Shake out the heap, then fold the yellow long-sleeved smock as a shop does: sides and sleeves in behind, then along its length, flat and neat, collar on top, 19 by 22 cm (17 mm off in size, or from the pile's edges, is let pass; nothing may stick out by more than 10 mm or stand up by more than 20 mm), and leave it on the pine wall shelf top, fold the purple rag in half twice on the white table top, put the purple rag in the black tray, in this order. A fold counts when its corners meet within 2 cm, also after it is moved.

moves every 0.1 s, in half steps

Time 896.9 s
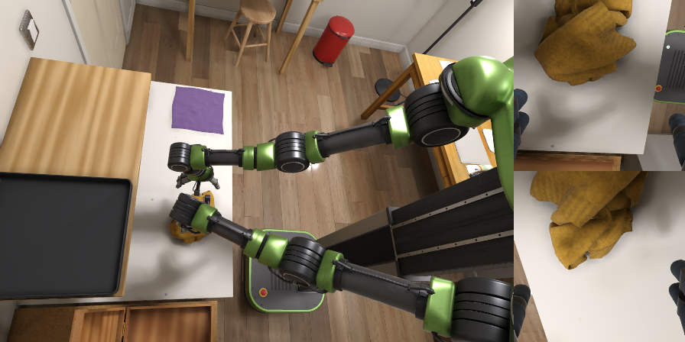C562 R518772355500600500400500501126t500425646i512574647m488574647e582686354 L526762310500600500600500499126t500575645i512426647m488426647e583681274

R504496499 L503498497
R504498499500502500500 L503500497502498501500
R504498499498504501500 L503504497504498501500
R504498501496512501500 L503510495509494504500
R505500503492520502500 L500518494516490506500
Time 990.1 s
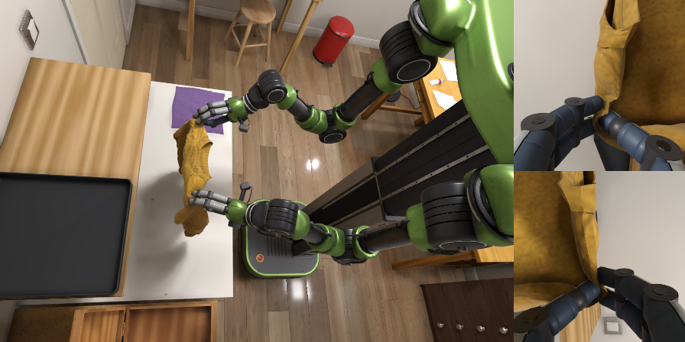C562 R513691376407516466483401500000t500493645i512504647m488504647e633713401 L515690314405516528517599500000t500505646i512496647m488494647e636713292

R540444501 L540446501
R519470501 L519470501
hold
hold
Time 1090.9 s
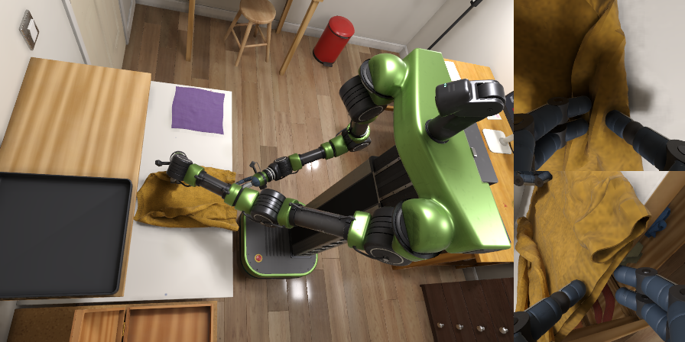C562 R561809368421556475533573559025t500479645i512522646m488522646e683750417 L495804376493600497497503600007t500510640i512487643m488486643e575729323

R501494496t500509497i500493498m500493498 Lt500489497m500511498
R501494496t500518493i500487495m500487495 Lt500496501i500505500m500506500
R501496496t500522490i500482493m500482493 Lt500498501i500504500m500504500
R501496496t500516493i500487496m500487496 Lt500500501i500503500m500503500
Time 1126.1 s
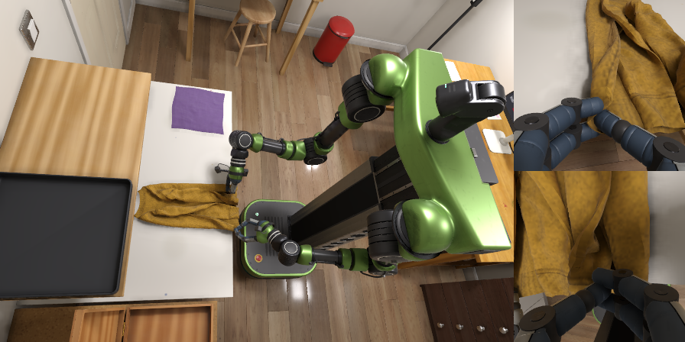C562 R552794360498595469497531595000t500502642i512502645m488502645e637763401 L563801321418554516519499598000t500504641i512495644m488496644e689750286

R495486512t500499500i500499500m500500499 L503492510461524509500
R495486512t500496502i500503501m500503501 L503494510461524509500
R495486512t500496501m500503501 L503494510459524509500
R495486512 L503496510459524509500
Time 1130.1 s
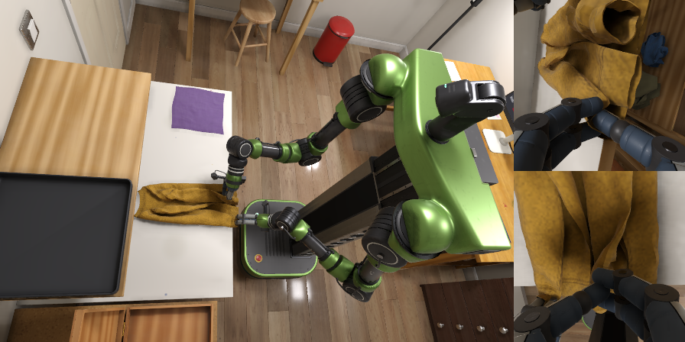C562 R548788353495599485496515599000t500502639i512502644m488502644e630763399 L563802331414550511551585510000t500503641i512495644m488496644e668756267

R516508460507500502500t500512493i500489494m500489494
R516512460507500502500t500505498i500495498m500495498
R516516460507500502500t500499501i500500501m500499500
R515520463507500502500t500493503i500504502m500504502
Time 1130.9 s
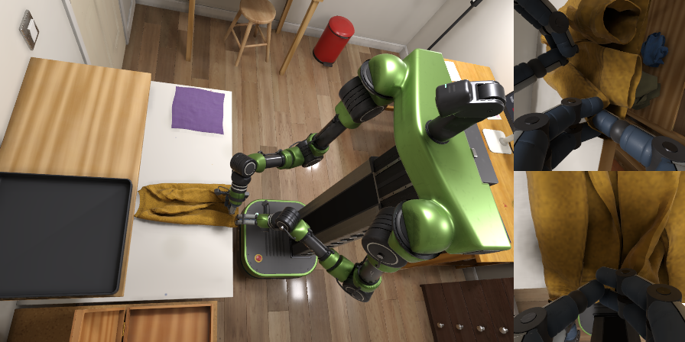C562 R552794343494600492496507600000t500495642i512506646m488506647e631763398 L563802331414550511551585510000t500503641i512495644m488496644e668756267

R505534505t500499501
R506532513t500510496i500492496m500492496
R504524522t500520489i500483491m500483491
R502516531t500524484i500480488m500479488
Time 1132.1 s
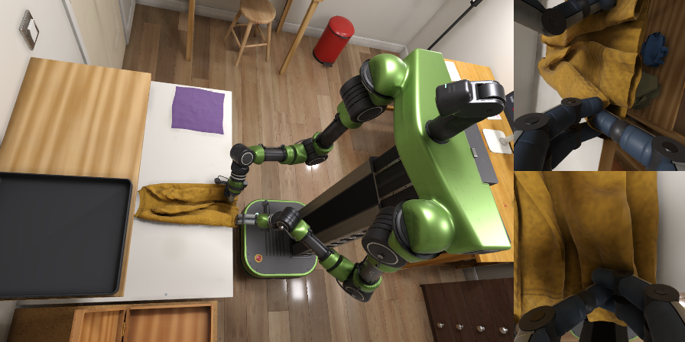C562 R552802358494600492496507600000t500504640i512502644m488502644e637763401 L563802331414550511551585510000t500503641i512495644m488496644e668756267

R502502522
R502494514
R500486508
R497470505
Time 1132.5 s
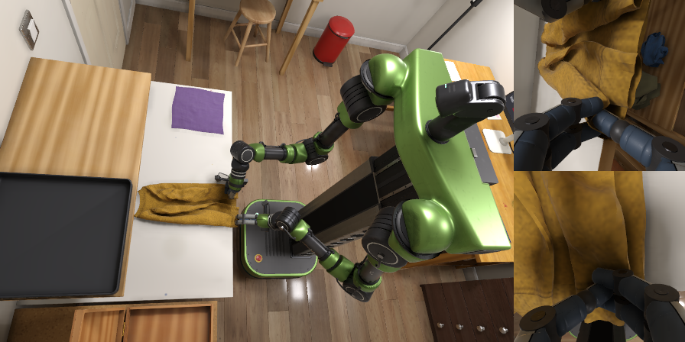C562 R552801360494600493496507600000t500504641i512502644m488502644e638763401 L563802331414550511551585510000t500503641i512495644m488496644e668756267

R495458504
R491452505501498502500
R485452506500496506500
R478456510500494508500
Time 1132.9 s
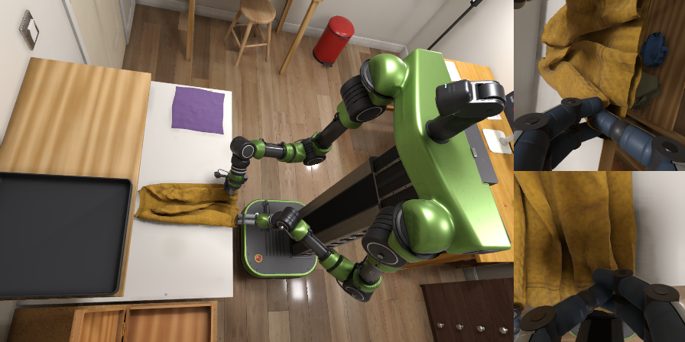C562 R550794361492599493495507600000t500504641i512502645m488502644e635763401 L563802331414550511551585510000t500503641i512495644m488496644e668756267

R468458513498494509500
R461464517498492509500t500516489i500483491m500483491
R455468519499492511500t500510493i500488494m500488494
R459476518500494508500t500505497i500493497m500493497
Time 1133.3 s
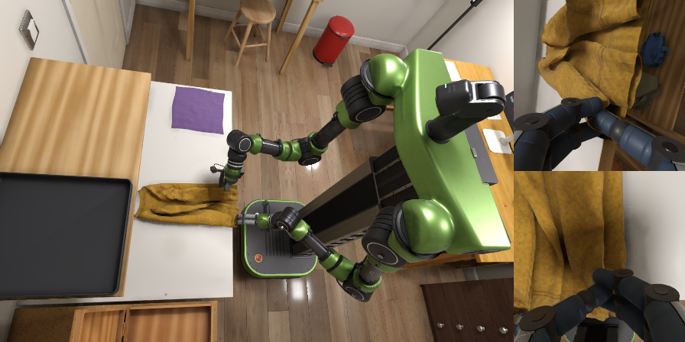C562 R543788364487599491490507599000t500503641i512503645m488502645e630763400 L563802331414550511551585510000t500503641i512495644m488496644e668756267

R468484513500496506500t500499500i500498499m500498499
Rt500494502i500503501m500502501
R495496504501498502500t500494502m500502501
Rm500502501
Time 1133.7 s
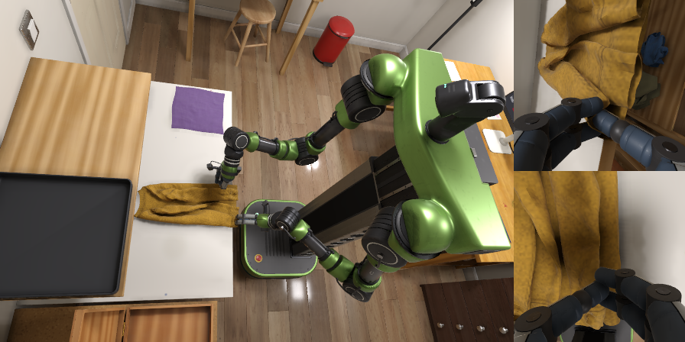C562 R540787365485599491489507599000t500500641i512505646m488504646e627763399 L563802331414550511551585510000t500503641i512495644m488496644e668756267

hold
hold
Rt500493502i500504501m500504501 L501500502
Rt500483504i500513502m500513502 L501502504
Rt500473504i500521502m500520502 L502504506
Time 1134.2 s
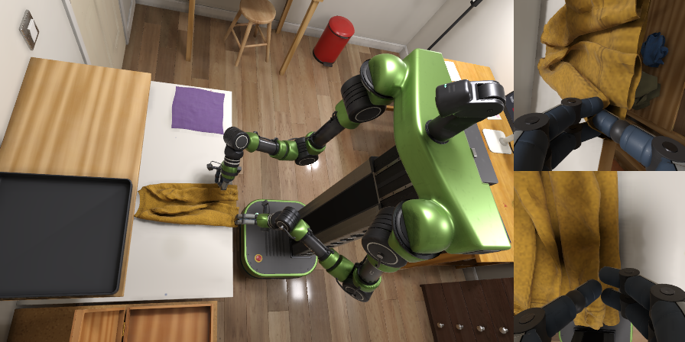C562 R540786365485598491488507599005t500489644i512511647m488511647e627763399 L563802331414550511551585510000t500503641i512495644m488496644e668756267

Rt500475502i500522501m500522501 L504506505
Rt500484500i500515500m500515499 L503506503
Rt500493500 L503504503i500516492m500516492
Ri500502499m500503499 Lt500488493i500510495m500509495
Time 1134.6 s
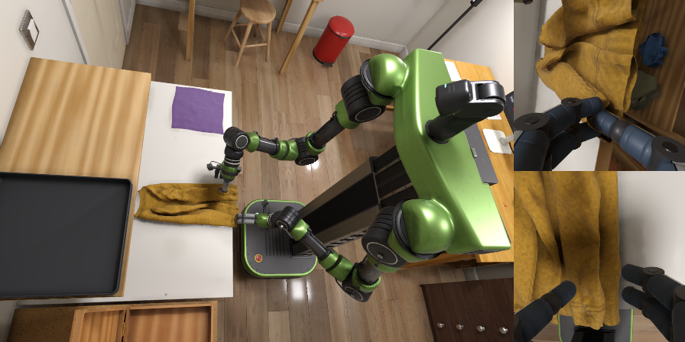C562 R540786365485598491489507599042t500469645i512529648m488529647e627763399 L563803332414550511551585510000t500503641i512495644m488497644e668756267

Rt500501500m500501500 Lt500503501i500498500m500497500
Rt500501500 Lt500514504i500489502m500488502
Rm500499500 Lt500516505i500488503m500486503
Lt500515504i500490502m500488503
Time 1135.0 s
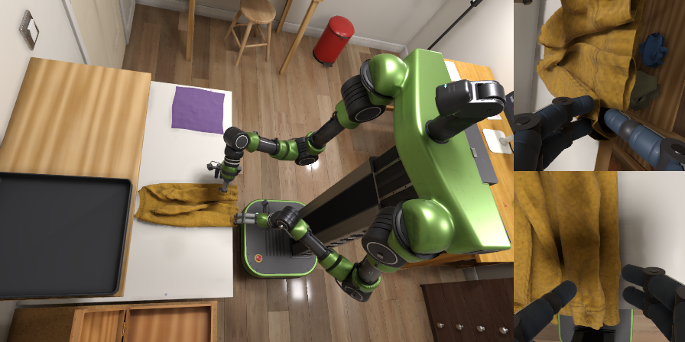C562 R540786365485598491489507599041t500470645i512529647m488529647e627763399 L563803332414550511551585510013t500516645i512485646m488486646e668756267

Ri500499500 Lt500506501i500496501m500495501
Lt500501500
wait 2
Lt500499500
L502498501
hold
L502496501
L504496501
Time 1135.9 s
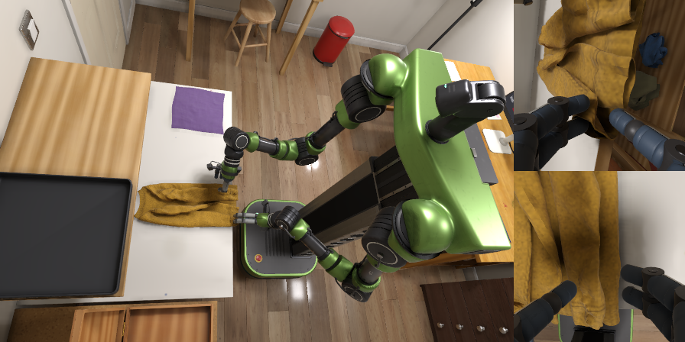C562 R540786365485598491489507599041t500470645i512528647m488529647e627763399 L563803332414550511551585510018t500518645i512482647m488483646e667756267

L512494499
L524492497t500504500i500496500m500496500
L539486498t500511500i500490500m500489500
L548478495504498499500i500490500
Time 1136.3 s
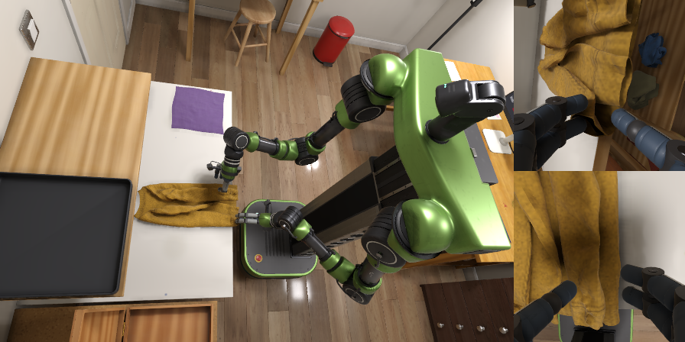C562 R540787365485598491489507599041t500470645i512528647m488529647e627763399 L566802332414550511551585510026t500522646i512479647m488479646e668755265

L538464494510492493500
L518454491517484487500
L499444488522478483500
L487440485526476480500
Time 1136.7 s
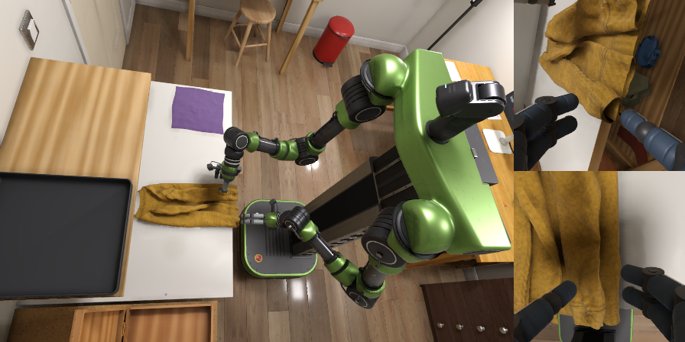C562 R540786365485598491489507599041t500470645i512528647m488529647e627763399 L571796330417554509555581520040t500529646i512472647m488472647e671754263

Rt500501500 L481440484526476480500
R501498502 L477446484526476480500
R496498501501500502500 L473458485526474480500
R488496501499498504500 L467470486526474480500
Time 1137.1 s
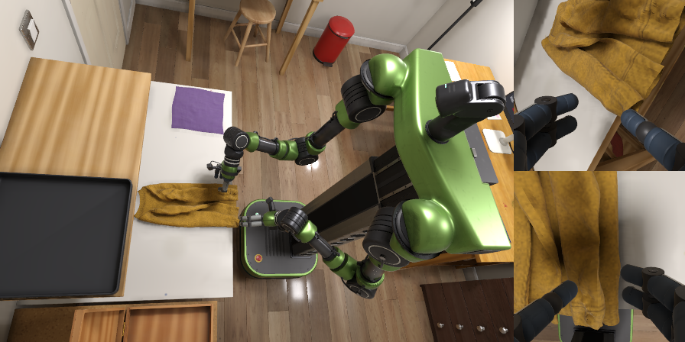C562 R540786365485598491488507599040t500471645i512528647m488529647e626763399 L567787327422562507560570540040t500529646i512472647m488472647e671756271

R473494501500496506500 L456478489526474480500
R461492502498492509500 L443482491526474480500
R449492504499490513500 L431484492526476480500
R439492504498488515500 L419486491526476480500
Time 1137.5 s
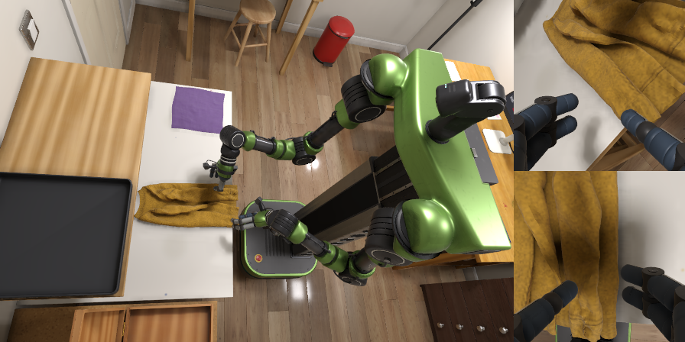C562 R534785365481598490485507599040t500471645i512528647m488529647e622762399 L559784326429570506559556558040t500529646i512472647m488472647e664760281

R435492504498488517500 L411488492528476480500
R432492502498488517500 L402488492528474480500
R434494502498488517500 L398488493526474480500
R434494502498486517500 L396490493526474480500
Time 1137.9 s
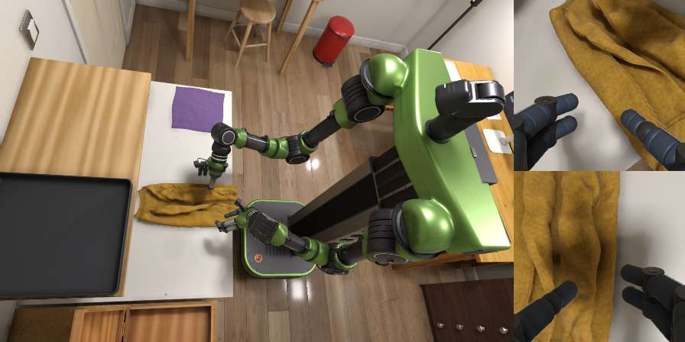C562 R523784366473595488477506597040t500471645i512528647m488529647e615760399 L543783324437577507556538574040t500529646i512472647m488472647e647763289

R432496502500488516500 L398492493526474482500
R432498502500488515500 L400494492524476483500
R432500500499490513500 L403498494521480486500
R434500500499492513500 L403500494515484487500
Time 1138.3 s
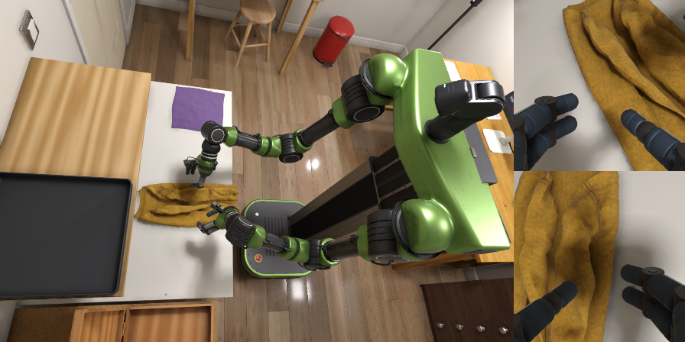C562 R511784366466593485470504595040t500471645i512528647m488529647e607758398 L526782323444582510548522585040t500529646i512472647m488472647e629763292

R433504498499492511500 L403504494514488490500
R433504498499492511500 L403506494512488492500
R432506496499492511500 L401510496512488492500
R432508496499492511500 L399514497510488493500
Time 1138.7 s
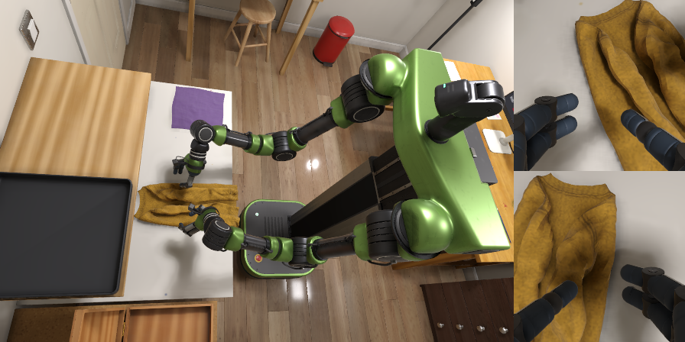C562 R499785365461591483465503594040t500471645i512528647m488529647e599755398 L510783323448584513542513590040t500529646i512472647m488472647e614759293

R432512494499494511500 L397518495510490493500
R434514495499494511500 L397520495510490493500
R438514494499494511500 L403520496510490493500
R446512494500494508500 L414518497510490493500
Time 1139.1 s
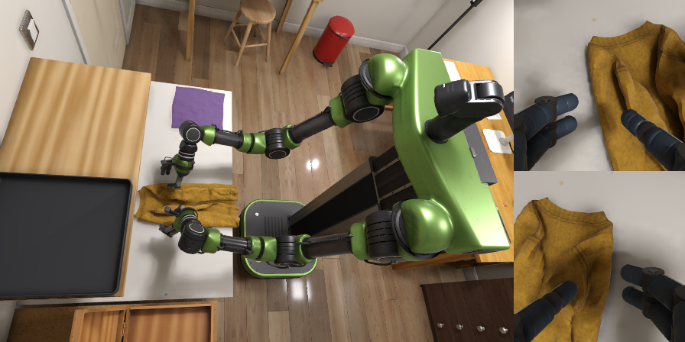C562 R488788364457588481462501592040t500471645i512528647m488529647e591751398 L492787322451586515537505593040t500529646i512472647m488472647e598753293

R460508497500496506500 L435514497
R474506497501496504500 L456508498505496496500
L477504498
R496500499
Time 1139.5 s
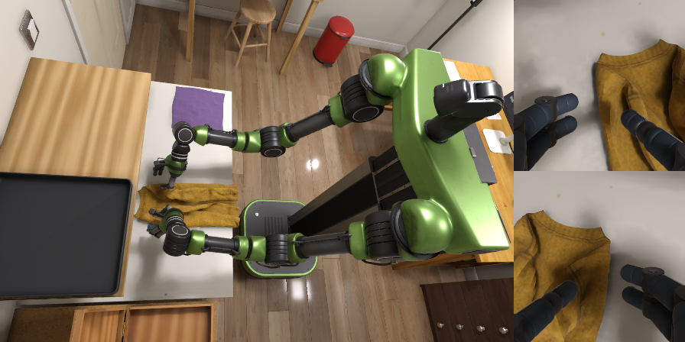C562 R482789364455587480459500591040t500471645i512528647m488529647e586748397 L483789322453587517535501594040t500529646i512472647m488472647e590748293

hold
hold
hold
R498500499502502499500t500497501i500503500m500502500 L497500505498498499500t500503500i500497500m500497500
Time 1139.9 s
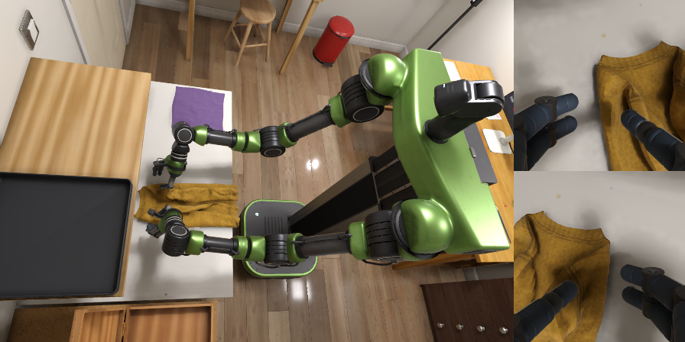C562 R481789364455587480459500591040t500471645i512528647m488529647e586748397 L483789322453587517535501594040t500529646i512472647m488472647e589748292

R493502496503502497500 L492502508497496497500
R485508492508504492500t500497500 L481506514492494492500
R478512489513506488500 L474512518488494487500
R474518489517508485500 L470516521485494483500
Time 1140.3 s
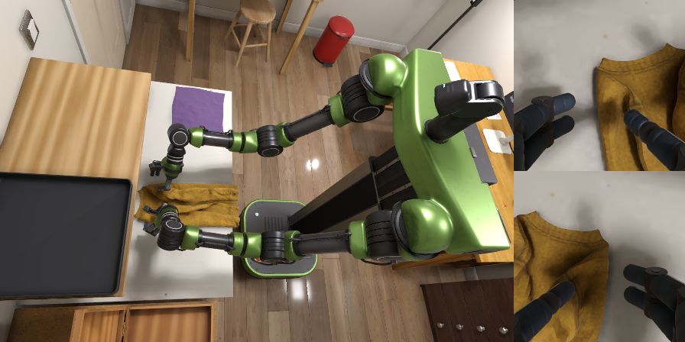C562 R479791363459590485461497592045t500468646i512531647m488530647e582745396 L479791324457590511532503595045t500532646i512469647m488469647e585745294

R474520489519508484500 L472520518483492482500
R479522491519508484500 L477522515483492484500
R486524494517508485500 L484524511486492485500
R493528496 L491528507489494491500
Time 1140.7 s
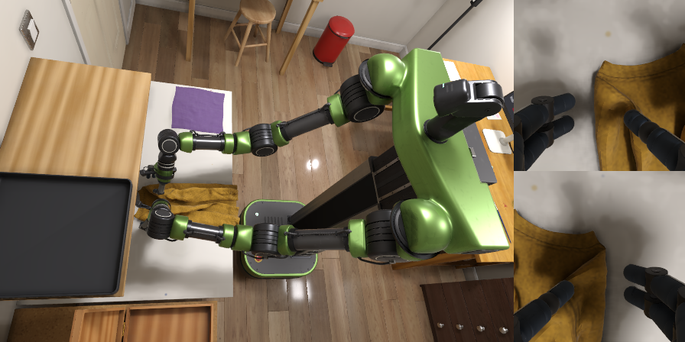C562 R475795361467594496465491593046t500468645i512531647m488530647e574738392 L475795326466594501528509596046t500532646i512469647m488469647e576738298

R498530499 L497530503
R500534500 L501534502
R500534500 L500534500
R502530499 L502530499
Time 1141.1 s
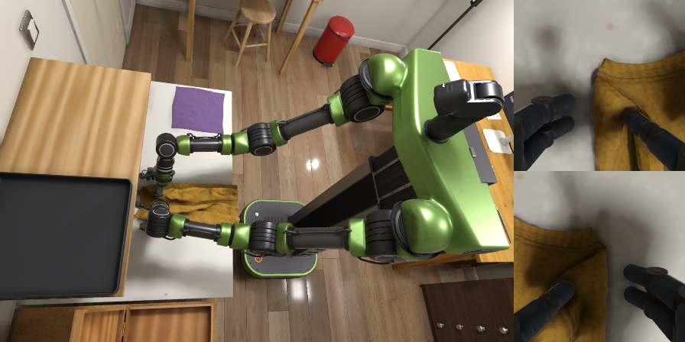C562 R474801361468595498466491593046t500468645i512531647m488530647e572736391 L475801326467594499527511596046t500532646i512469647m488469647e574735299

R502522499 L502522499
R504512499 L502512499
hold
hold
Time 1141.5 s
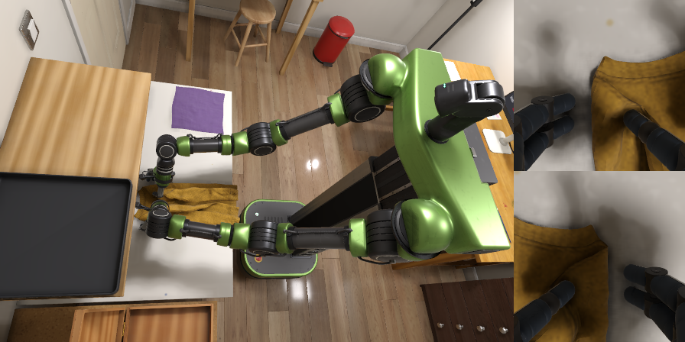C562 R474803361467595497466491594045t500468645i512531647m488530647e571735391 L475803326467594499527510596045t500531645i512469647m488469647e573734299

R502504499502500499500 Lt500501500
hold
R502504501
hold
R502504501500500500500t500501500i500498499m500498499 L503504497499502498500t500499500i500502499m500501500
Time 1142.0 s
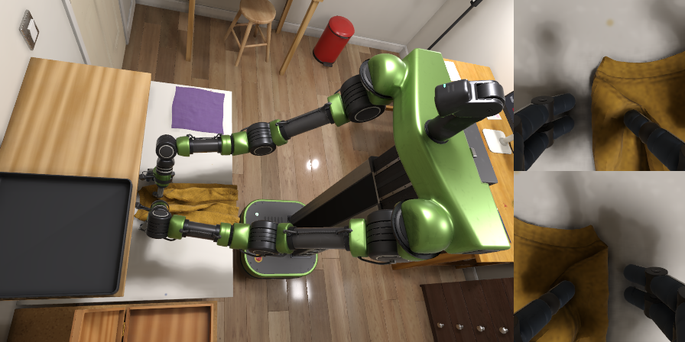C562 R474803361468595498466491593045t500468645i512531647m488530647e571735391 L475803326467594500527510596045t500532645i512469647m488469647e573734299

R501504504498498499500t500505499i500495499m500495499 L501504496503502497500t500494499i500505499m500505499
Rt500501500i500499500m500498500 Lt500499500i500502500m500501500
R500504506t500508499i500494499m500493499 L500504494t500491499i500507499m500507499
R500504506t500502501i500498501m500498501 Lt500498501i500502501m500502501
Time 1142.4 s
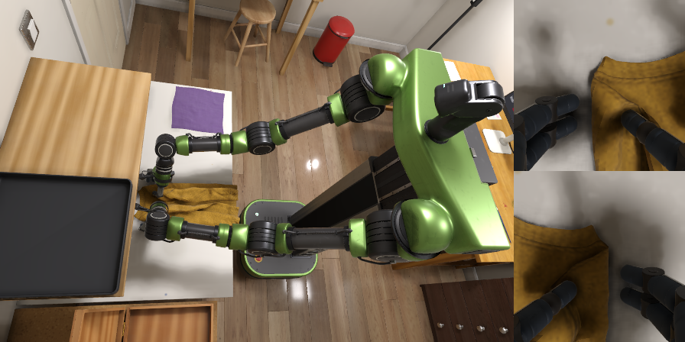C562 R474803361468595496465492593037t500471645i512526646m488525646e570734392 L474803326468595502528508596036t500527644i512474646m488474646e572733298

R500504508t500506499i500496499m500495499 L502502493498500501500t500494499i500505499m500505499
R500502508t500513497i500490498m500490498 Lt500487497i500510498m500510498
Rt500501500i500499500m500499500 L500502494t500499500i500502500m500501500
R500502506502502501500t500506499i500495499m500494499 L500500494498500501500t500494499i500506499m500506499
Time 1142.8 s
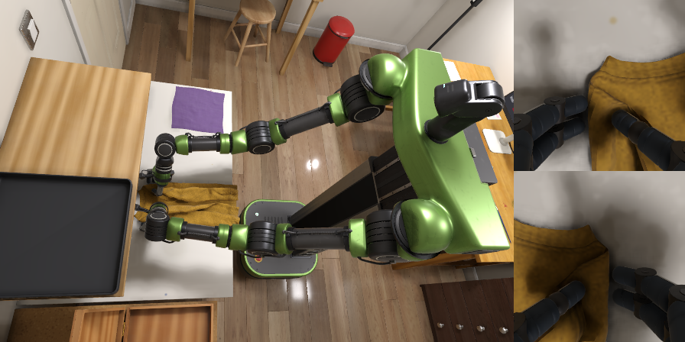C562 R474804362469595496465492593026t500477644i512521645m488520646e570734392 L474804325468595501528508596024t500521643i512480646m488479645e572733298

R500500506t500499502i500502501m500503501 L500498494t500505502i500497501m500497501
R500500506504502501500t500501501i500499500m500498500 L503500495496498501500t500497500i500503500m500503500
R500500506t500510497i500492498m500492498 L501500496t500501502i500499501m500500501
R500502506t500503501i500498501m500499501 L501500496t500498500i500502500m500502500
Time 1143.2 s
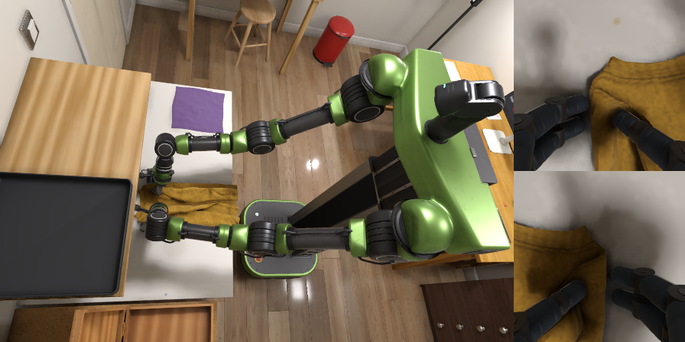C562 R474804363468595498466491593017t500482643i512517645m488516645e570734392 L474803324468595500528510596024t500521645i512481646m488480646e572733298

R500502506502500501500t500499501i500502501m500501501 L500500494t500489496i500509497m500509497
R500500506t500504500i500497500m500496500 L500502494498500501500t500499501i500500501m500500501
Rt500500502i500499501m500500501 L500500494t500494498i500505499m500505499
R502502506t500502502i500497501m500498501 L501498496t500485494i500512496m500512496
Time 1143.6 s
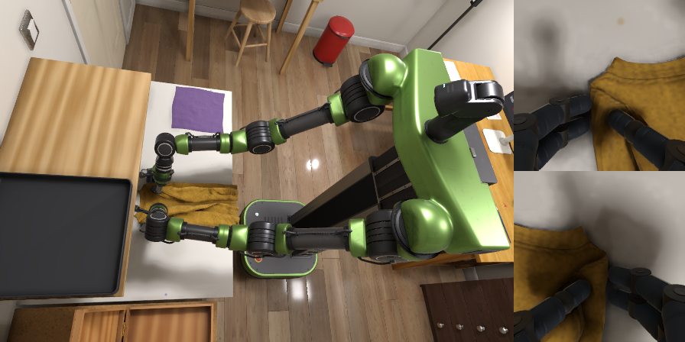C562 R473803364468595498465490593016t500483645i512517646m488515646e570734392 L474804323468595499528511596013t500515643i512485645m488485645e572733298

Rt500501500i500499500m500498500 L501500496t500475487i500521491m500521491
R500502506t500510496i500492497m500490497 L501500496t500479489i500518492m500518492
R500504506t500503499i500498499m500498499 L499498496t500485493m500514495
R500502506t500508497i500494498m500494498 L501498496t500485492i500513494m500514494
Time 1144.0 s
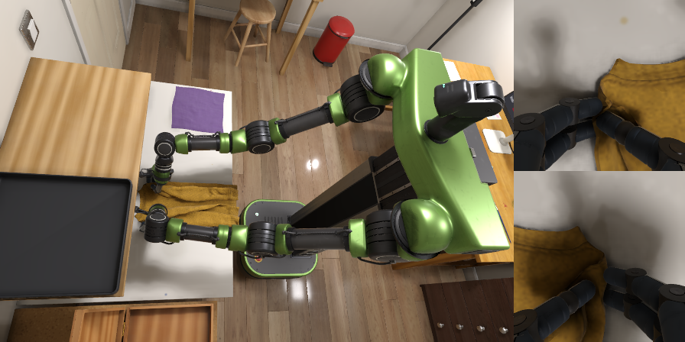C562 R473804364468595498465490593007t500487643i512513645m488510645e570734392 L473804323468595499528511595000t500506640i512494642m488492643e572733298

R502500506t500516493i500488496m500489495 L501498496t500484492
R502500506t500524486i500481491m500481490 Li500514494m500515493
Rt500520489i500484493m500484492 L501498498t500485493i500513495m500514494
Rt500514493i500489496m500486494 Lt500486493m500513494
